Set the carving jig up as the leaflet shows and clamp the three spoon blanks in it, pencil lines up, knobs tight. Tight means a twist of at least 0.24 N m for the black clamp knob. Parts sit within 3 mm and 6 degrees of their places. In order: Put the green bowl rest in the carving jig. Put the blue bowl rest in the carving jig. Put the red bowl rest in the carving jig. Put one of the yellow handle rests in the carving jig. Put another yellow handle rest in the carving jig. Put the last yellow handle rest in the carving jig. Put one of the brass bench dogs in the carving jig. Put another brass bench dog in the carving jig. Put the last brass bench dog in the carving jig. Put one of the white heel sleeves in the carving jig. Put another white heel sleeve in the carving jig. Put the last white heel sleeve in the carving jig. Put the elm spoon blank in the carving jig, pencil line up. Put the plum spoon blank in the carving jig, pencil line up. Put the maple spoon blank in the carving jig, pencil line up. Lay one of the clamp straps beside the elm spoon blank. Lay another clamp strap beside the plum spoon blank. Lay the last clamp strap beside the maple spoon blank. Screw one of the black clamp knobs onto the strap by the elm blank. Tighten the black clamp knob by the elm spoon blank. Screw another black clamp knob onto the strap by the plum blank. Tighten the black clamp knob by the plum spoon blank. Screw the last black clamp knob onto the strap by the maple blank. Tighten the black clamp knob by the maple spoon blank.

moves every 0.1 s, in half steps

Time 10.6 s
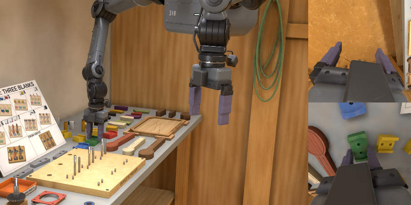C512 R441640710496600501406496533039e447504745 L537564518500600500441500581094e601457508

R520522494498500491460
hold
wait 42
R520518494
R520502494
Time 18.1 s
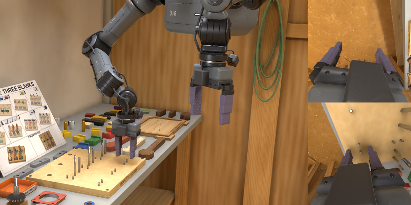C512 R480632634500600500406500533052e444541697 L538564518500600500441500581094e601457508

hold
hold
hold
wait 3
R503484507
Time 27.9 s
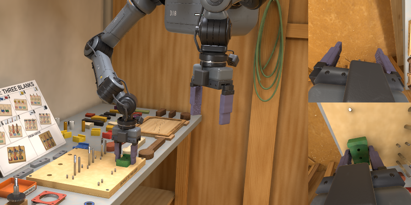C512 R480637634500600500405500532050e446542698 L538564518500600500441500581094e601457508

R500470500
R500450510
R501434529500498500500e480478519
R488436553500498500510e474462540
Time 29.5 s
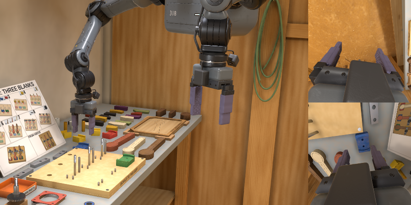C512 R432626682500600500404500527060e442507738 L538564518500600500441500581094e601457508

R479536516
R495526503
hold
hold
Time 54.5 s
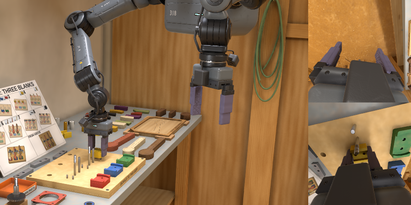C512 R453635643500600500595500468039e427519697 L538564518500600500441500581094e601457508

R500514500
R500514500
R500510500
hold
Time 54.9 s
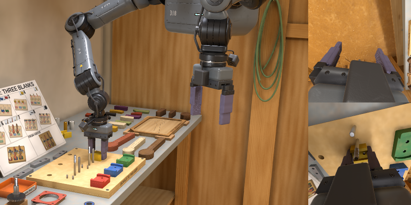C512 R453637643500600500595500468039e428520696 L538564518500600500441500581094e601457508

R500500500
hold
R500500500500500500515
R500500500500498500507
hold
R500500500500500500500
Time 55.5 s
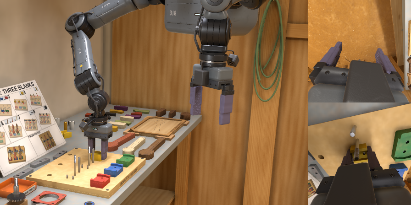C512 R453637643500600500595500468039e428520696 L538564518500600500441500581094e601457508

hold
hold
R502498498
R500478500
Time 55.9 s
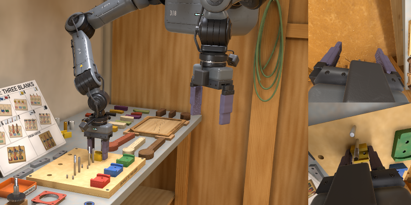C512 R454637643500600500595500468046e428520696 L538564518500600500441500581094e601457508

R500456500500502500500
R501440504500512500500
R502434511500522500500
R503436525500530500500
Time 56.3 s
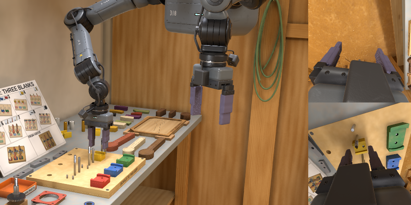C512 R454625644499600499592500460046e426514701 L538564518500600500441500581094e601457508

R504446542500536500510
R499458557500538500500
R493472566500538500500
R488484571500538498500
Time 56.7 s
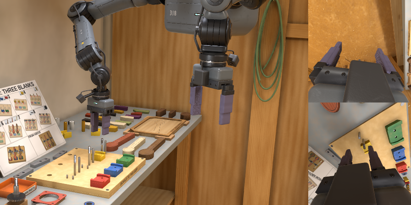C512 R454615655499600499577500436050e428508715 L538564518500600500441500581094e601457508

R482490570500540498500
R478494569500538500500
R474498568500538500500
R471502568500538500500
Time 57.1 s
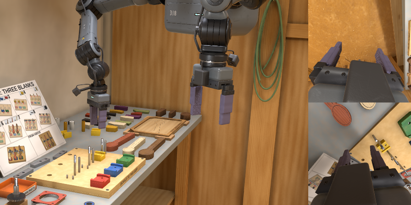C512 R449614671500600499555500416056e434501731 L538564518500600500441500581094e601457508

R467504567500538500500
R465506566500538500500
R463506564500538500500
R461508562500538500500
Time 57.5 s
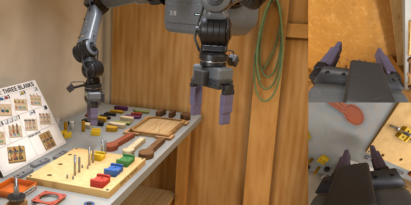C512 R441615685500600500528500404056e440494741 L538564518500600500441500581094e601457508

R460508559500538500500
R458510559500538500500
R458510561500538500500
R458510559500538500500
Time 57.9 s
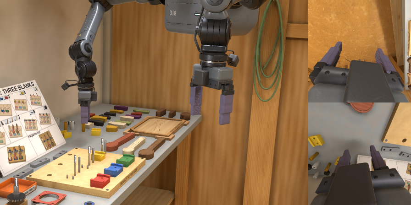C512 R432617699500600500499500400056e444490746 L538564518500600500441500581094e601457508

R456512557500538500500
R454514556500538500500
R453514554500538500500
R453514554500538500500
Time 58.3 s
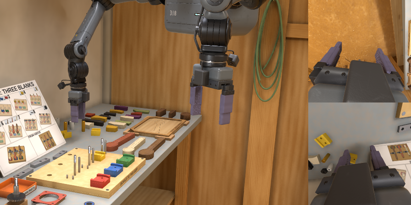C512 R422620711500600499470500405056e446489748 L538564518500600500441500581094e601457508

R453516554502538500500
R451518552502538500500
R452520550500538502500
R457522545500536502500
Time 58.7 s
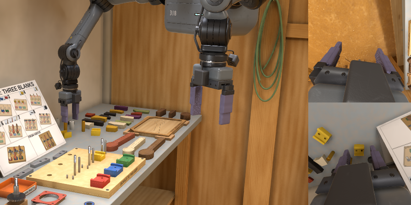C512 R412624722500600500444500417056e445491747 L538564518500600500441500581094e601457508

R464524538500530500500
R476526520500520500500e483516480
R490524510500510500500
R496514501
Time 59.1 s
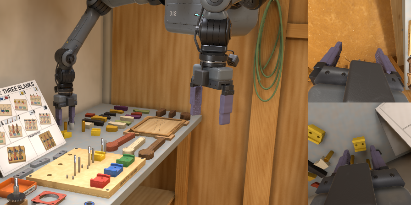C512 R406629728500600499431499428056e442495743 L538564518500600500441500581094e601458508

hold
hold
hold
R500516500
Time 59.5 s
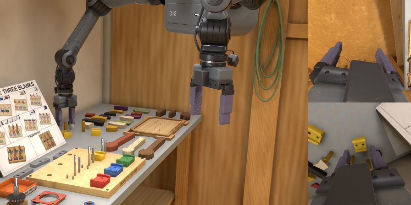C512 R406630728500600500431499428056e441495743 L538564518500600500441500581094e601457508

R500534502
R500548500
R500552500
R500542500
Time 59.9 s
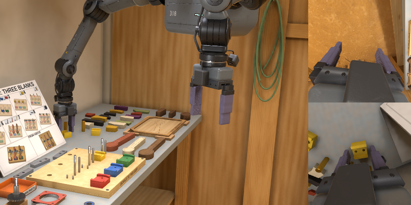C512 R406641728500600500431500428056e439502738 L538564518500600500441500581094e601457508

R500526500
R500512500
hold
hold
R500500500500500500460
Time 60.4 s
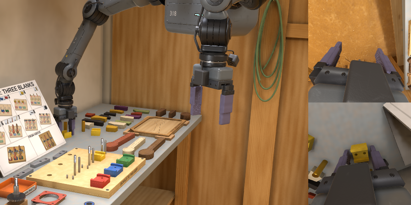C512 R406643728500600500431500428056e439505736 L538564518500600500441500581094e601457508

R500500500500500500460
R500500500500500500460
R500500500500500500460
R500500500500500500490
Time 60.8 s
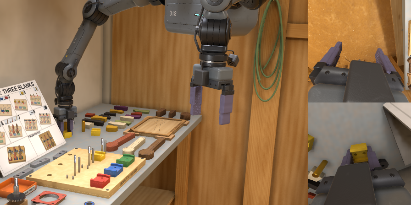C512 R406643728500600500431499428039e439505736 L538564518500600500441500581094e601457508

R500500500500500500490
R500496500500500500490
R500480500
R503462494500502500500
R521456474500512500500
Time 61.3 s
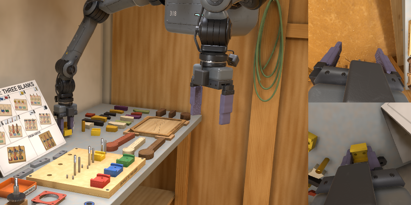C512 R407639728500600500431499428039e439502738 L538564518500600500441500581094e601457508

R541458445500522500500
R553464425500526500500
R555468417500526500500
R556472413500528498500
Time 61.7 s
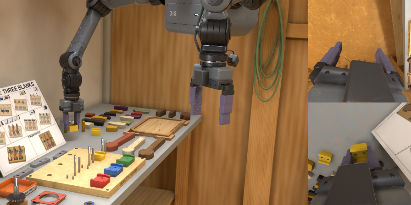C512 R417630713499600500419499442039e442496743 L538564518500600500441500581094e601457508

R554476413500528498500
R552476410500528500500
R552476410500528500500
R549478408500528500500e477514469
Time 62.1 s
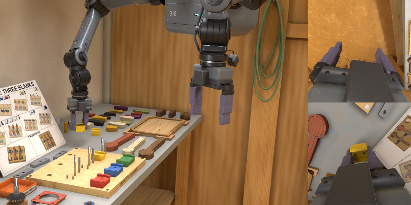C512 R429625693499600500408499461039e440497740 L538564518500600500441500581094e601457508

R545480405498528498500
R541478404500528498500
R541478406500528500500
R538480401500528500500
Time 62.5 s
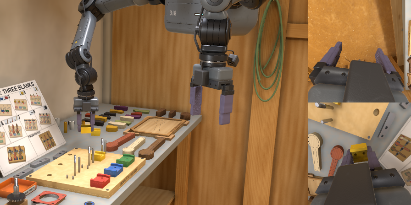C512 R438620672499600500402499481039e434503731 L538564518500600500441500581094e601457508

R534480401500528500500
R528480397500528500500e469534417
R526482399500528500500
R518482398500528500500
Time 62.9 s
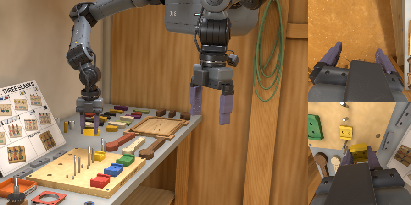C512 R445616650499600500400499503039e428511713 L538564518500600500441500581094e601457508

R514484395500528498500
R507488393500528498500
R500494398500526500500
R493518413500524502500
